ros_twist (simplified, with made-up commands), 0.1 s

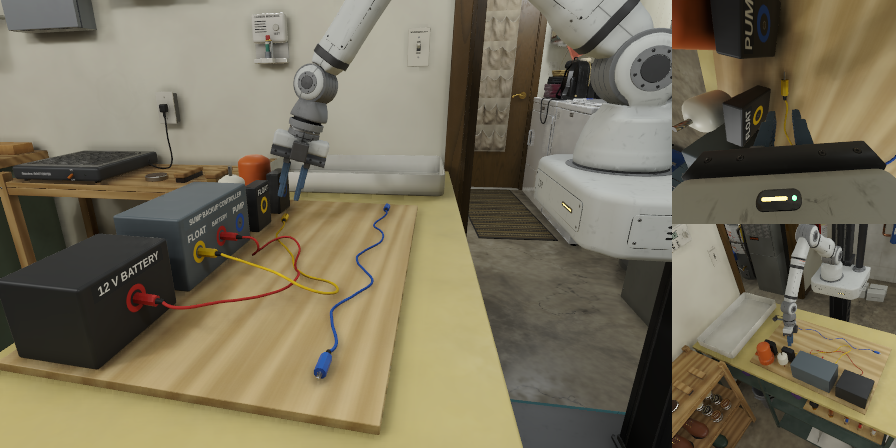R 670 -9 85, 28 7 -96, -93 -22 -29, 23. Base. Camera 410 803 308, 18 -93 -33, -98 -19 -2

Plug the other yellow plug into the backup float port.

twist: {linear: {x: 0.002, y: -0.050, z: -0.038}, angular: {x: -0.03, y: -0.01, z: -0.22}}
gripper: {position: 0.023}
cmd_vel: {linear: {x: 0.000, y: 0.000}, angular: {z: 0.00}}
